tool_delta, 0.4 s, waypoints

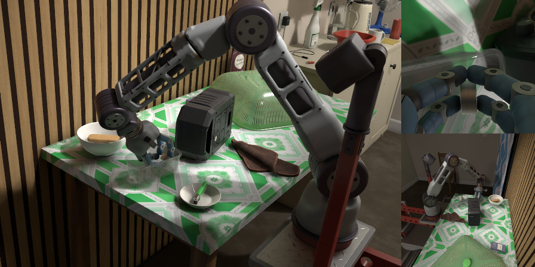R -63 616 1116, 46 74 49, 54 -67 50, 0, tips 18 -7 146, 18 6 146, -18 15 147, -18 -14 147. Base. Camera 1413, 3 43 90, 100 -8 0

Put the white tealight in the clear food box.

R500490511500500500501t500501499i500497499m500493498r500507498 B500500500
